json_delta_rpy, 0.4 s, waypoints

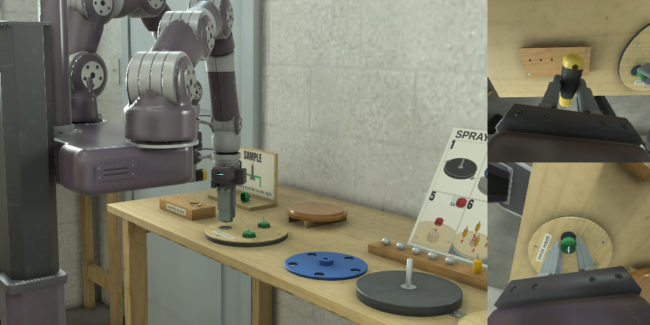R 387 78 47, 0 -1 -100, 80 60 0, 29. L 396 276 111, 0 0 -100, -20 -98 0, 32. Base. Camera -526 -1237 447, 58 80 -17, 81 -59 1

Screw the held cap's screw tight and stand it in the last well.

{"right": {"position": {"x": -2.3, "y": 1.9, "z": -19.4}, "rotation": {"roll": 0.2, "pitch": -0.1, "yaw": 0.0}, "grip": 0.20}, "left": {"position": {"x": 0.0, "y": -0.3, "z": 0.3}, "rotation": {"roll": 0.0, "pitch": 0.1, "yaw": 0.0}, "grip": 0.01}}
